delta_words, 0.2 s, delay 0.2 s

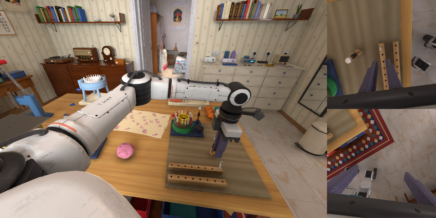R 434 185 -16, 0 100 0, 70 0 -72, 128. L 219 427 361, -1 100 -1, -8 -1 -100, 22. Base. Head 46 32. Camera 569, 0 52 85, 100 0 0

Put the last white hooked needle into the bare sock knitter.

R right 0 L right 37 down 32 near 9 tipaway 1 cw 1 B500500500 E499500
